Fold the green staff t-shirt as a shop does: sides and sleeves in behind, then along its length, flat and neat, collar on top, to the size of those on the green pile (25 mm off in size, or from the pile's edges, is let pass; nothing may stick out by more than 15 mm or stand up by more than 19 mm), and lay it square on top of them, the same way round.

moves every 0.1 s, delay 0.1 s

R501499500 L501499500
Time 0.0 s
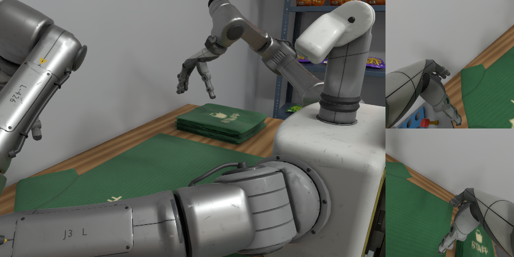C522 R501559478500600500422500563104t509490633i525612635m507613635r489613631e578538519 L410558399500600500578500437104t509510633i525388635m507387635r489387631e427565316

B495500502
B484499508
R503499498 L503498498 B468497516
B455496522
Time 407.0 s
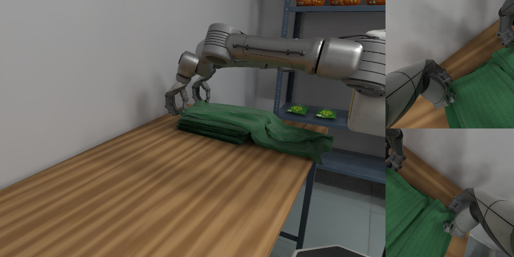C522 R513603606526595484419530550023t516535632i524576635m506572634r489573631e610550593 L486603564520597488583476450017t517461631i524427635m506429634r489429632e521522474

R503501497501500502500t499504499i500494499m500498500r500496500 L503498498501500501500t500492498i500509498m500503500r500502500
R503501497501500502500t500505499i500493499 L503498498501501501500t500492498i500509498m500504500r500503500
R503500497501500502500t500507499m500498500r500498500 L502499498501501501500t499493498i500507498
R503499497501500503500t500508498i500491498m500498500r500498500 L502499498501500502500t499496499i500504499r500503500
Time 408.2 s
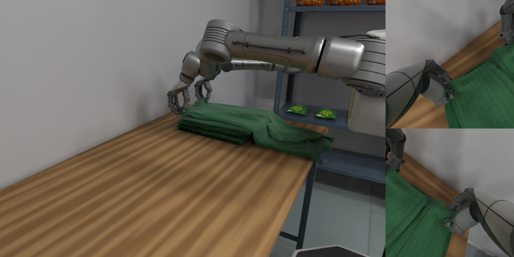C522 R514602605516598490416518551003t518545631i524563633m506565634r489564631e618554598 L487602564516598490584482449002t518456631i524438634m506437634r489438632e520520471

Rt500509497i499494499 Lt499499500m500501500
Rt500510497m500496499r500499500 Lt499499500r500501500
Rt500510496r500498500 Lt499499500
Rt500511496i499493498m500495498 Lt499499500i500501500
Rt500511496r500498500 Lt499499500m500501500r500501500
Rt500511496 Lt499498500
Rt500512496i500492498 Lt499498499
R501500499t500512496 L500498499t499498499i500502499m500501500r500501500
R501497499t501512495i499492497m500495498r500499500 L501496499t499498499
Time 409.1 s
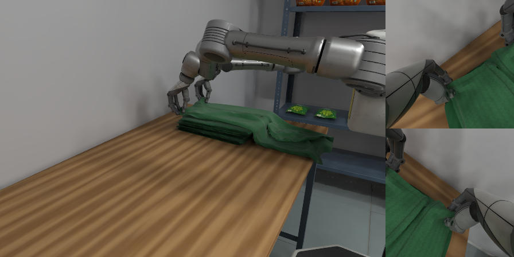C522 R514602605515598490416518551001t518545632i524562635m507563634r489560631e618554598 L487602564516598490584482449000t518455632i524439634m506438634r489441632e520520471

R501493499t501513495i499491497 L501492499t499498500i500502500m500501500
R501487500t500510497i499493498m500495499r500499500 L502487498t499498500
R501482499t500504499i500496499m499497500 L502482497500500499500t499498500
R501477499500500499500t499502500i499497499r500499500 L503478496t500497499m500502500r500501500
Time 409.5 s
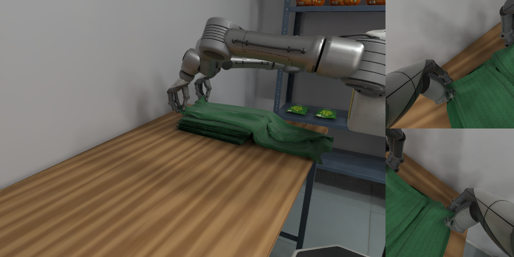C522 R514599605516598490416519551001t518545632i525563635m507562635r489559631e618552599 L487598563516598490584482449000t518455633i525440635m506439634r489441632e520518470

R502474499t500503499i499496499r500498500e494483500 L503476496t500497499i500503499
R502473498499500499500t500504499m500497499 L504475496499500499500t500497499r500501500
R504473497499500499500t500505499 L505474496499500498500t500497499r500501500e503486501
R505474496499500498500t500505498 L505474495499500498500t500497499
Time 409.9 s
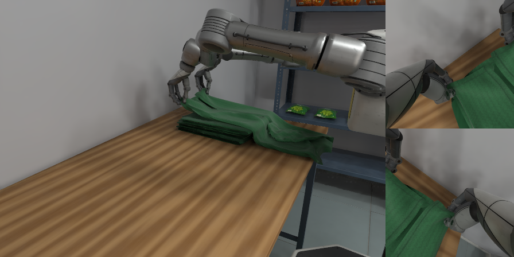C522 R515589605517598489416520551002t518544633i524562635m506561635r489557631e617546600 L488589562517598490584480449000t518454633i525440635m506440634r489442632e519512468

R506474496499500498500t500505498i500496498m500497499 L505474495499500498500t500496499i499503499m500501500
R507474495499500498500t500505498r500499500 L506475494498500498500t500497499
R508475494499500498500t500506499 L507474494t500497499
R508475493t500508498i499495499m500497499 L508475494499500499500t500495499i499504499r500501500
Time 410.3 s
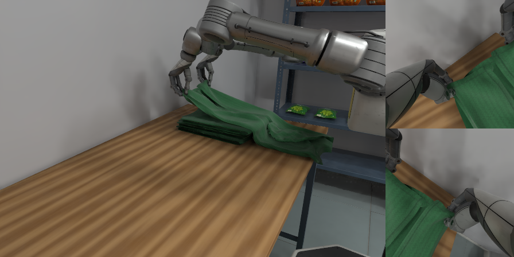C522 R518578603519597488417523551001t518544633i525562635m506561635r489557631e617541600 L490578560520597488583477450000t518454633i525440635m506440635r489443632e520506466

R509475493t501510497i499494499 L508475493t500496499i500503499
R509476493t500505498i499495499 L508476493t500496499m500501500e503487497
R510476493t500507497i499495498 L509477493t500496499i499504499m500502500e504486496
R511476492t500506498r500499500 L510476492t500496499i499504499
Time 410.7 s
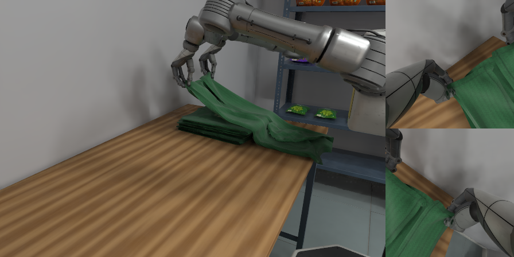C522 R521569601520597488417523551001t517544634i525561635m506561635r489556631e618536602 L494569558520597488583476450000t518454633i525440635m506440635r489444632e520499463

R512477492501500501500t500508498m500496499 L512476491501500501500t500496499m500502499r500501500
R512477491t501510497i499494498m500496498 L513477490501500502500t500495498i500505498m500502499
R513478491501500502500t500508498i500495499 L513478489501500502500t500495498
R514478490501500502500t501509497i499493498 L513479489501500502500t500495498
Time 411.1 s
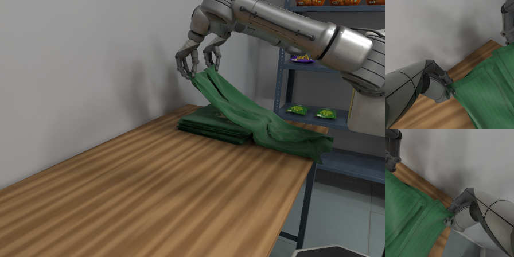C522 R526559597518598489417521551001t518544634i524562635m507561635r489555631e621533604 L498559555518598489584479449000t518454633i525440635m506441635r489445632e521493458

R515479490501500502500t501512495i499492497m500495498e510490506 L514480490501500502500t500495498i499504499
R515480489501500502500t501514495i499491497m500494498 L515480490501500502500t500495498
R515481490501500502500t501516494i499490497 L515481489501500502500t500495498m500502499
R516481489501500502500t502518493i498489496m499493497 L516481489502500503500t500495498
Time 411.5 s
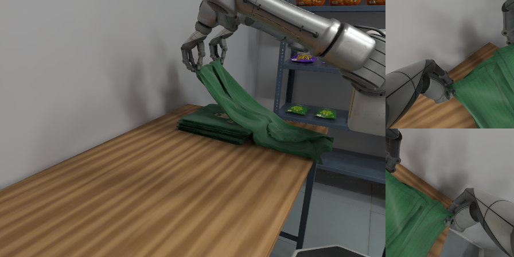C522 R531551594515599491416517552000t518544634i525561635m507560636r489555631e626529607 L504551551515598491584483449000t518455633i525441635m506441635r489445632e522487452

R516482489502500503500t502518493r500499500 L516482489502500503500t500494498e504487489
R517483488502499504500t501516494 L517482488502500503500t500494498e505486489
R518483488502500504500t502518493i498489496 L518483487502500504500t500493498i499504498m500502499
R519483488503500504500t501516494i499490496 L519483487503500505500t500494498
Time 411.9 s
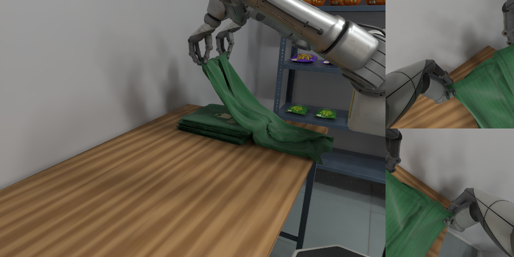C522 R538544589509599494415511551000t518544634i525561635m506560636r489555631e631526609 L510544547510599494585489449000t518455633i525441635m506441635r489445632e524480447

R519484488503500504500t502518493i498489496 L519485488503500505500t500494499i499504499
R518486488503500504500t502518493 L518487488502500504500t500495498
R516489489502500504500t502518493 L516489490502501503500t500495498
R512491491502500503500t501515494i499490496 L512491492502501503500t500494498r500501500
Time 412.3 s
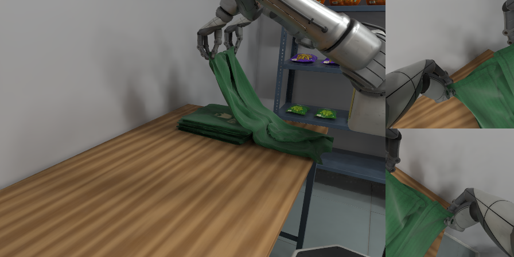C522 R545538585503600499415503552000t518545634i524561636m506560636r489554631e636525611 L517538542503600498586497448000t518455633i525441635m507441635r489445632e525476441

R508494494501500502500t501513495i499491496m500494497 L508494494501500502500t500494498
R504496496t500507498i500494498m500496499 L505497496t500494498
Lt500494498
Rt500507497m500496498 Lt500494498
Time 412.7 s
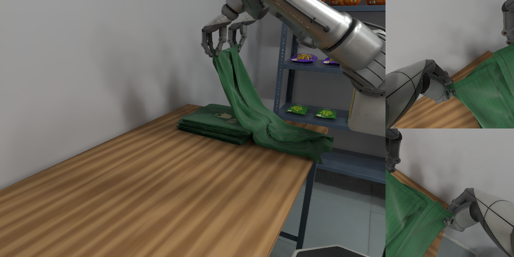C522 R548536583500600500415500552001t518544634i525561635m507560636r489554631e639524612 L520536540500600500586500448000t518455633i525441635m507441635r489446632e526474438

Rt501508497 Lt500494498
Rt501508497m500496498 Lt500494498
Rt501508497 Lt500494498
Rt501508497 Lt500494498
Rt501508497 Lt500494498
Rt501508498 Lt500494498
Rt501509498 Lt500494498
Rt501509497 Lt500494498
Rt501508497 Lt500494498
Rt501508497 Lt500494498
Rt501508497 Lt500494498
Rt501508497 Lt500494498
Rt501508497 Lt500494498
R501497498501500501500t501508497 L501498497501500501500t500494498
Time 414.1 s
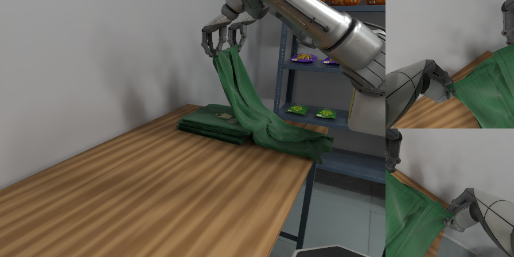C522 R548536583500600500415500552001t517544634i525561636m507560636r489554631e639524612 L520536540501600500585499448000t518455633i525441635m507441635r489446632e526474438

R503496498501500502500t501508498 L502496494501500502500t500494498
R505495498502500502500t501509498 L503495492502500503500t500494498
R506494498502500502500t501509497 L503494492502500503500t500494498
R506494497502500503500t501508497 L503494492502500503500t500494498e502496494
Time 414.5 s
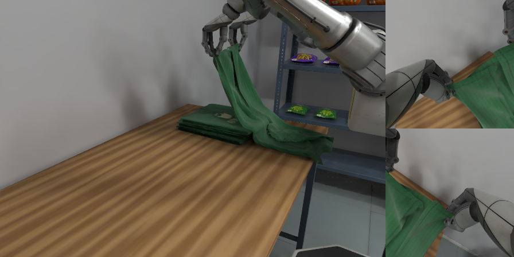C522 R548535583498600501415498552001t517544634i525561635m507560636r489554631e640524612 L520535539498600501585502448000t518455633i525441635m507441635r489446632e526473436

R506494498501500503500t501508497 L503495492t500494498
R505496499501500502500t501508497 L502496494501500502500t500494498
Rt501508497 Lt500494498
R500499499t501508497 Lt500494498
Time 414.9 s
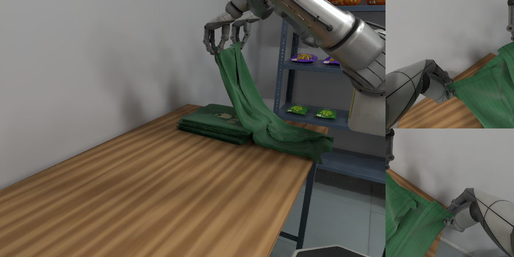C522 R550533583494600503415493552001t517544634i525561636m507560636r489554631e642523613 L521534536495600504585507448000t518455633i525441635m507441635r489446632e527472433

R500499499t501508498 L500499499t500494498
Rt501508498 Lt500494498
Rt501509497 Lt500494498
Rt501508497 Lt500494498
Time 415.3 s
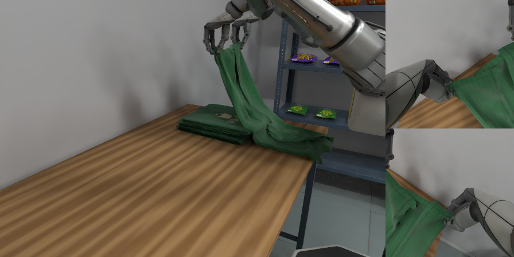C522 R550534583494600503415494552001t517544634i525561636m507560636r489554631e642523613 L521534536494600504585507448000t518454633i525441635m507441635r489446632e527472433

R499499500t501508497 L500499499t500494498 B499500500
R498499500t501508497 L498499500t500494498 B497499501
R497499500t501508497 L497499501t500494498 B496498501
R497498501t501508497 L497499502t500494498 B495498501
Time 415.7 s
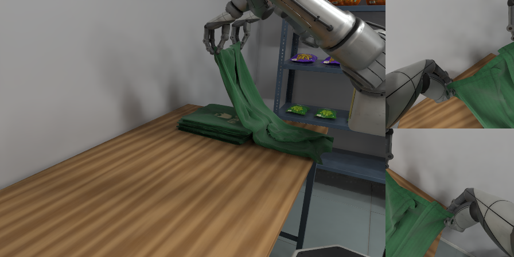C522 R550534583495600503415494552001t517544634i525561636m507560636r489554631e642523613 L521533536494600504585507448000t518454633i525441635m507441635r489446632e527472433

R496498503t501508498 L496499503t500494498 B494498501
R495499503t501509498 L493499503500501500500t500494498 B492498502
R494499503500501501500t501509497 L492499503t500494498 B491497503
R493499503t501508497 L492499503t500494498 B489497503
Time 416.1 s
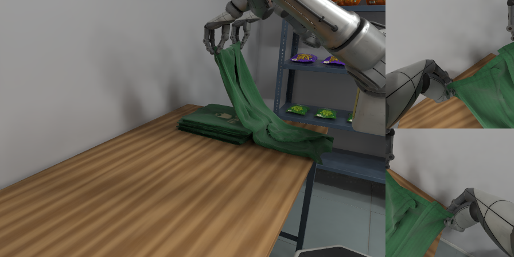C522 R550533583495600503415494552001t517544634i525561636m507560636r489554631e643523611 L521533537494600503585507448000t518454633i525441635m507441635r489446632e529473433

R492499504t501508497 L491499504t500494498 B488496502
R491499505t501508497 L490499506t500494498 B488496502
R490499506501501500500t501508497 L489499507t500494498 B487496503
R489499507t501508497 L488499507500501500500t500494498 B486496504
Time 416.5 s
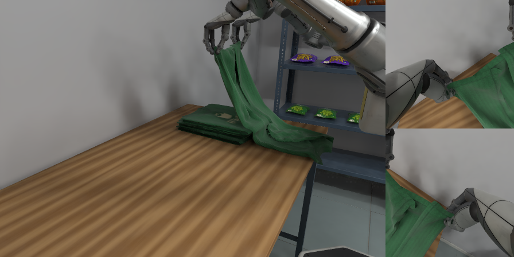C522 R550533583494600503415493552001t517544634i525561636m507560636r489554631e644524609 L521533536494600503586506449000t518454633i525441635m507441635r489446632e534474432

R489499505500501500500t501508497 L488499506t500494498 B485495504
R489498505t501508498 L488498506501501501500t500494498 B485495504
R489499507t501509498 L487499507501501501500t500494498e499504508 B484495503
R488499507500501501500t501509497 L487499507t500494498 B483494503
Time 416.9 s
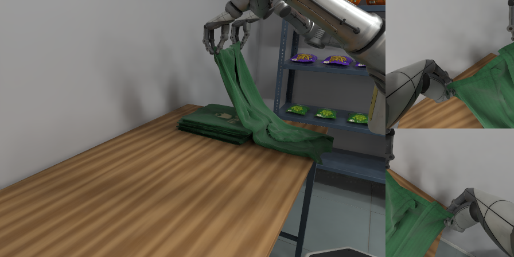C522 R550533582495600503415494552001t517543634i525561635m507560636r489554631e645524606 L521533536495600503586506449000t518454633i525441635m507441635r489446632e539476431

R488499507t501508497 L487499508t500494498 B483494504
R488498507t501508497 L487498508500501500500t500494498 B484495504
R488499507501501500500t501508497 L486499508t500494498 B484495504
R487500506t501508497 L485500507t500494498 B483494504
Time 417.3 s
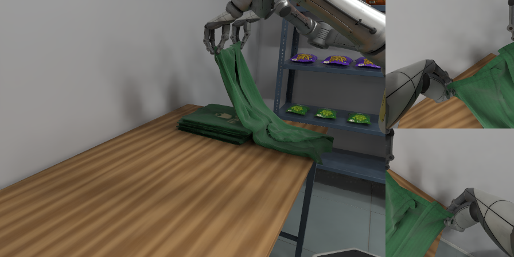C522 R550533583494600503415493552001t517544634i525561636m507560636r489554631e648524602 L521533537494600503585506448000t518454633i525441635m507441635r489446632e546477431

R488499506t501508497 L486500507501501501500t500494498 B483494504
R489498507500501501500t501508497 L488498507t500494498 B484495504
R489498507t501509498 L488498507t500494498 B485495504
R488500506t501509498 L487499506t500494498 B485495504
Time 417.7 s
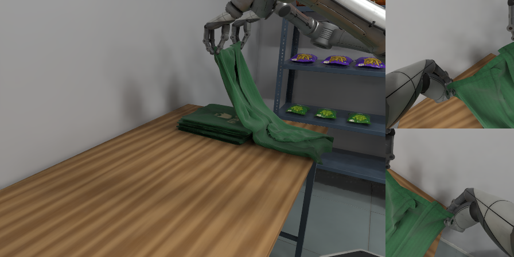C522 R550533583494600503415493552001t517544634i525561635m507560636r489554631e650523598 L521533536494600504585507448000t518454633i525441635m507441635r489446632e552479430

R489500506t501509497 L488500507500501500500t500494498 B485495503
R491499505501501501500t501508497 L489499506t500494498e500504511 B486496503
R492498505t501508497r500499500 L491498505t500494498 B487496503
R492498504500501500500t501508497e492496495 L491498504i499505498 B488496503
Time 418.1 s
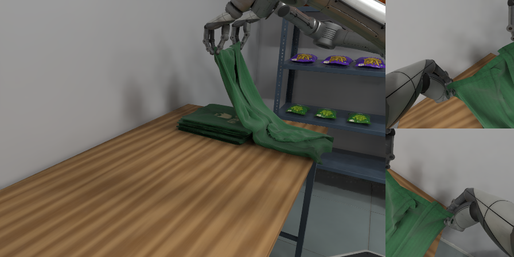C522 R550534583494600503415493551001t517544634i525561636m507560636r489554631e651523595 L521534536495600503585506448000t518454633i525441635m507441635r489446632e559481431

R492499504t501508497 L491500504t500494498i499504498 B489497502
R493499504t501508497 L493499504501501500500t500494498 B491497502
R494500503t501509497 L494499504t500495498 B492497502
R495499502t501509497 L494499503t500495498 B493497502
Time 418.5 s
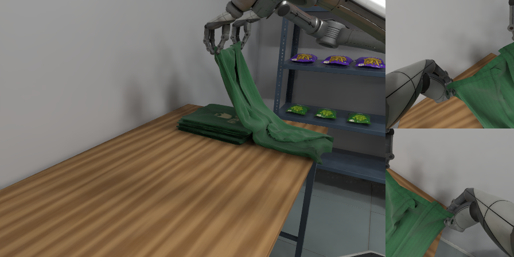C522 R550533583495600503415494552001t517544634i525561636m507560636r489554631e653522592 L521533536494600504585507448000t518454633i525441635m507441635r489446632e563482432

R497499502500501501500t501509497 L496499502t500495498 B494498501
R498498501t501509497 L498499501500500501500 B495499501
R499498500t501509497 L498499500
R499498499501500500500t501509497 B498499501
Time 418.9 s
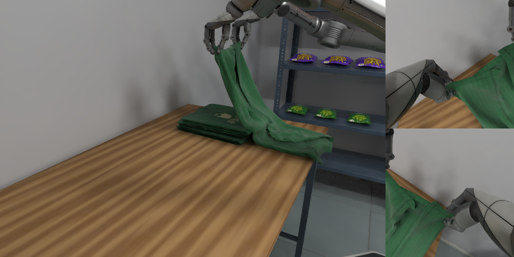C522 R550534583494600503415493552001t517544634i525561636m507560636r489553631e654522590 L521533536494600504585507448000t518454633i525441635m507441634r489446632e566483432

Rt501509497
Rt501509497
Rt501509497
Rt501509497
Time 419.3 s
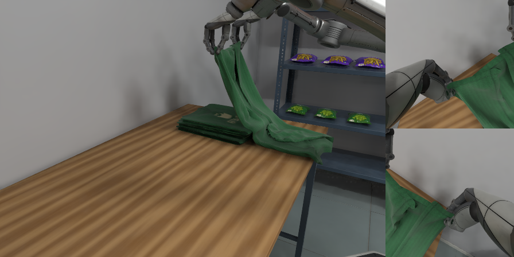C522 R550533583494600504415493552001t517544634i525561636m507560636r489553631e654522590 L521533536494600504585507449000t518454633i525441635m507441634r489446632e566483432

Rt501509497
Rt501509497
Rt501509497
Rt501509497 L501499499
Rt501509497
Rt501509497
Rt501509497
Rt501509497 B494500500
Rt501509497 B484500500
Rt501509497 B471500500
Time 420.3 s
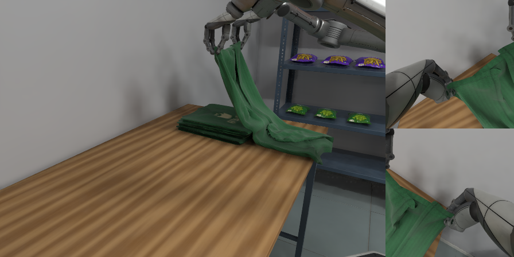C522 R550534583494600504415493552001t517544634i525561636m507560636r489553631e654522589 L521534536494600504586507449000t518454633i525441635m507441634r489446632e567483432

Rt501509497 B459500500
Rt501509497 Lt500494499 B448500500
Rt501509497 Lt500494499 B440500500
Rt501509497 Lt500495498 B436500499
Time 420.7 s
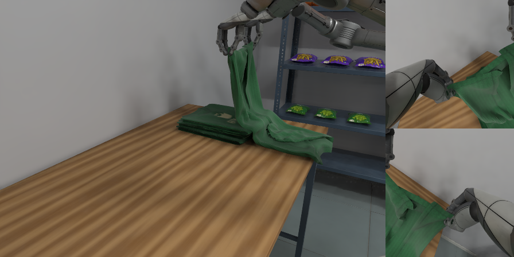C522 R565533574494600504415493552001t517544634i525561636m507560636r489554631e668522581 L535533528494600504585507449000t518454633i525441635m507441635r489446632e581483423

Rt501509497 Lt500495498 B434500499
Rt501509497 Lt500495498 B434500500
Rt501509497 Lt500494498 B436500500
Rt501509497 Lt500494498 B443500500
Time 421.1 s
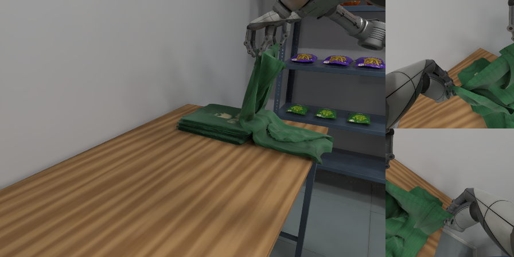C522 R588533560494600504415493552001t517544634i525561636m507560636r489553631e692522567 L559533514494600504585507449000t518454633i525441635m507441635r489446632e604483410

Rt501509497 Lt500494498 B451500500
Rt501509497 Lt500494498 B461500500
Rt501509497 Lt500494498 B473500499
Rt501509497 Lt500494498 B487500499
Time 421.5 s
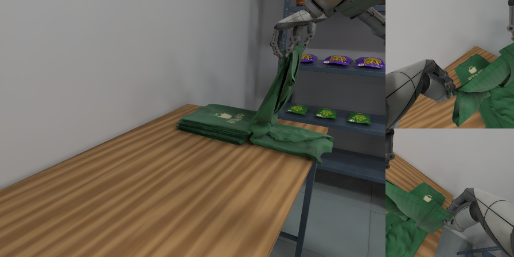C522 R607533549494600504415493552001t517544634i525561636m507560636r489553631e709522556 L577533503494600504585508449000t518454633i525441635m507441635r489446632e622483399

Rt501509497 Lt500494498
Rt501509497 Lt500494498
Rt501509497 Lt500494498
Rt501509497 Lt500494498
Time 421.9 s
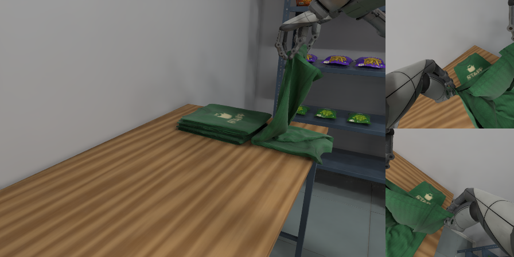C522 R608534548494600504415493552001t517544634i525561636m507560636r489553631e712522555 L579534502494600504585507448000t518454633i525441635m507441635r489446632e625484398

Rt501509497 Lt500494498
Rt501509497 Lt500494498
Rt501509497 Lt500494498
Rt501509497 Lt500494498
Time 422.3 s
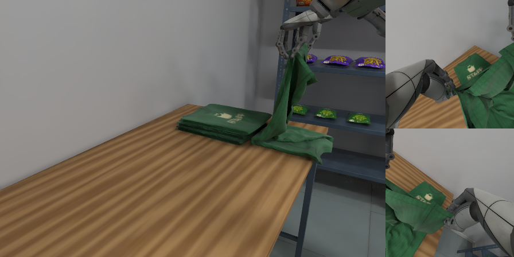C522 R609533548494600504415493552001t517544634i525561636m507560636r489553631e713522555 L580533501494600504585508448000t518454633i525441635m507441635r489446632e625483397

Rt501509497 Lt500494498
Rt501509497 Lt500494498
Rt501509497 Lt500494498
Rt501509497 Lt500494498
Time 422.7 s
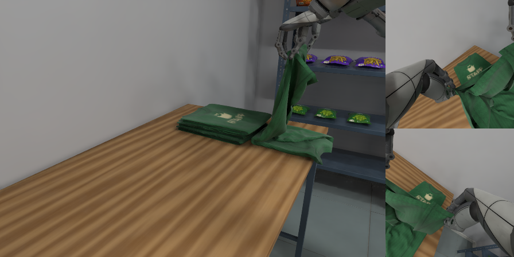C522 R609533548494600504415493552001t517544634i525561636m507560636r489553631e713522555 L580533502494600504585507448000t518454633i525441635m507441635r489446632e625483397

Rt501509497 Lt500494498
Rt501509497 Lt500494498
Rt501509497 Lt500494498
Rt501509497 Lt500494498
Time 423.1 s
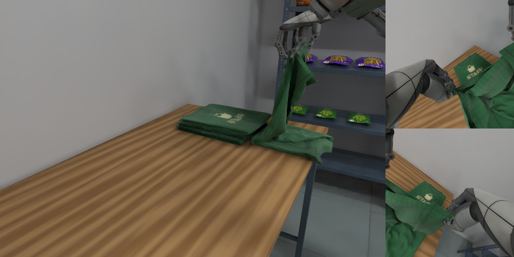C522 R609533548494600504415493552001t517544634i525561636m507560636r489553631e713522555 L580533502494600504585507448000t518454633i525441635m507441635r489446632e625483398

Rt501509497 Lt500494498
Rt501509497 Lt500494498
Rt501509497 Lt500494498
Rt501509497 Lt500494498
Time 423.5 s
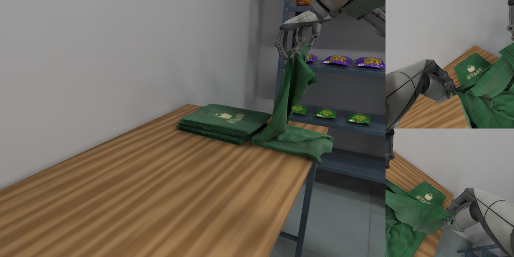C522 R609533548494600504415493552001t517544634i525561636m507560636r489553631e713522555 L580533502494600504585507448000t518454633i525441635m507441635r489446632e625483397

R501499499t501509497 Lt500494498
Rt501509497 Lt500494498
Rt501509497 Lt500494498
Rt501509497 Lt500494498
Rt501509497 Lt500494498
